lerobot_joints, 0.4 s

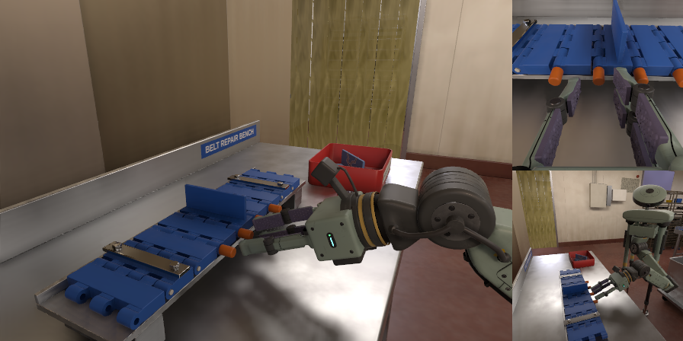R joints -60 62 60 109 107 57 4, 861 -20 53, 72 -58 -39, -63 -78 0, 39. Torso joints 589. Base. Camera 954 409 302, -19 -93 -32, -98 20 -1
{"j1.pos": -60.1, "j2.pos": 62.2, "j3.pos": 60.2, "j4.pos": 108.8, "j5.pos": 106.6, "j6.pos": 57.3, "j7.pos": 4.1, "grip.pos": 33, "t1.pos": 589.3, "forward.pos": 0.0, "left.pos": 0.0, "turn_left.pos": 0.0}

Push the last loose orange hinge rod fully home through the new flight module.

{"j1.pos": -64.0, "j2.pos": 71.5, "j3.pos": 55.0, "j4.pos": 110.5, "j5.pos": 96.5, "j6.pos": 69.0, "j7.pos": 1.0, "grip.pos": 33, "t1.pos": 589.4, "forward.pos": 0.1, "left.pos": 0.2, "turn_left.pos": 0.0}
